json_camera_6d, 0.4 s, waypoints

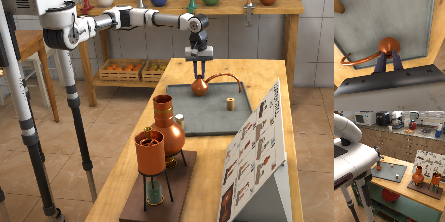R 136 -148 1683, 6 88 47, -100 4 5, 18. Base. Camera 1592, -6 -88 -48
{"arm": {"position": [0.136, -0.148, 1.683], "rotation": [-0.028, 0.477, -0.878, -0.998, 0.039, 0.053], "gripper": 0.018}, "base": [0.000, 0.000, 0.000]}

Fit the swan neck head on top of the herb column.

{"arm": {"position": [0.101, -0.199, 1.534], "rotation": [-0.352, 0.464, -0.813, -0.934, -0.111, 0.340], "gripper": 0.009}, "base": [0.000, 0.000, 0.000]}
